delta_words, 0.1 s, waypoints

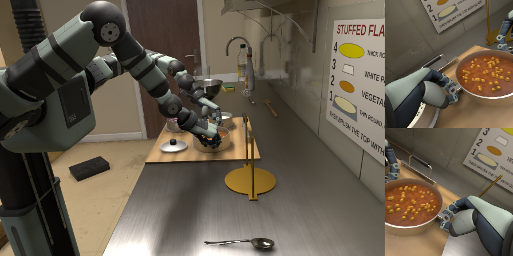R 23 367 829, 5 93 38, 99 0 -13, 11, tips 13 29 103, 20 52 105, 5 53 105, -8 34 53. L 44 366 999, -5 93 -37, -99 0 13, 11, tips 13 -27 104, 20 -51 105, 5 -49 105, -8 -34 54. Base. Camera 418, -3 35 94, 100 9 0

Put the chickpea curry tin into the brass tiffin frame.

R left 1 up 2 ccw 1 close 11t500508498i499495498m500494498r500500499 L up 1 tipnear 1 close 11t502484494i498510497m500508497r500500498
